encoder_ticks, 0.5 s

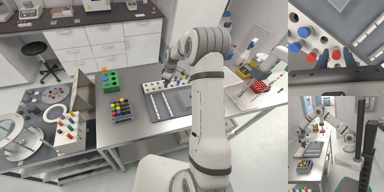R joints -15 44 89 0 47 -56, 643 153 58, 0 0 -100, -95 33 0, 37. Torso joints 554. Base. Head 13 51. Camera -2 167 700, 61 14 -78, 23 -97 0
1880,2550,3057,2045,2584,1411,37,554,0,0,2048,2196,2628

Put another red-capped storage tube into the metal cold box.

1880,2549,3057,2045,2584,1411,16,554,0,0,2048,2196,2628
